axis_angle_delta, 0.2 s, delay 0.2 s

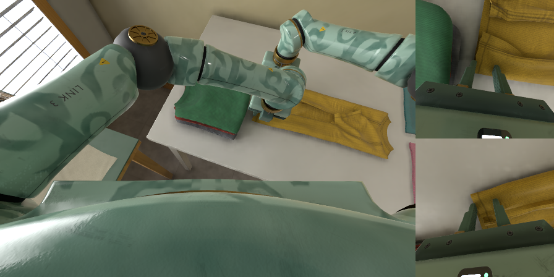R 562 -238 804, 5 -2 -100, -33 -94 0, 34. L 423 -191 809, 24 -10 -97, -34 -94 1, 34. Base. Head 0 69. Camera 145 0 1291, 36 0 -93, 0 -100 0

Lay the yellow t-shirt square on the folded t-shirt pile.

right position: -0.1 -0.1 -0.2
left position: -0.1 0.0 -0.2; rotation: 0.03 0.21 -0.98 0.2
base: 0.0 0.0 0.0
